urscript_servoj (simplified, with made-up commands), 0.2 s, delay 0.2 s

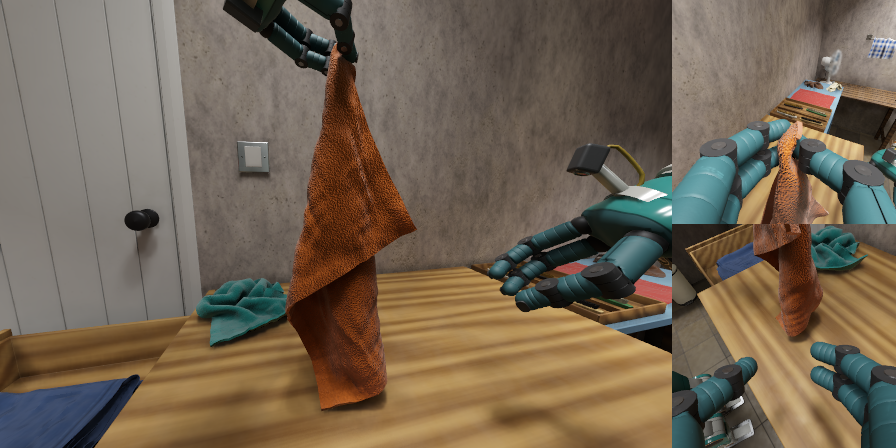R joints 18 69 -2 121 102 -64 62, 402 -224 1000, 30 71 -64, 90 -44 -7, 44, tips 0 -31 145, 12 30 146, -12 30 147. L joints 78 43 -30 111 66 -56 112, 512 -49 1269, 53 -81 -26, -84 -54 -1, 0, tips 0 9 145, 12 -2 147, -12 0 147. Torso joints 484. Base. Head -6 9. Camera 201 -9 1100, 98 -10 -15, -10 -99 0
right: servoj([0.3116, 1.2037, -0.0376, 2.1197, 1.7740, -1.1113, 1.0907])
right: rq_move(166)
right: set_thumb([0.000, -0.031, 0.145])
right: set_index([0.012, 0.030, 0.146])
right: set_middle([-0.012, 0.030, 0.147])
left: servoj([1.3543, 0.7511, -0.5300, 1.9372, 1.1458, -0.9754, 1.9549])
left: rq_move(255)
left: set_thumb([0.000, 0.009, 0.145])
left: set_index([0.012, -0.002, 0.147])
left: set_middle([-0.012, 0.000, 0.147])
set_torso([0.484])
set_base([0.000, 0.000, 0.0000])
set_head([-0.1001, 0.1516])

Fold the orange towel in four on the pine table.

right: servoj([0.2554, 1.0565, 0.0366, 2.0833, 1.8415, -1.0124, 0.9261])
right: rq_move(165)
left: servoj([1.3544, 0.7510, -0.5300, 1.9377, 1.1446, -0.9757, 1.9563])
left: set_thumb([0.000, -0.017, 0.130])
left: set_index([0.012, 0.019, 0.134])
left: set_middle([-0.012, 0.021, 0.134])
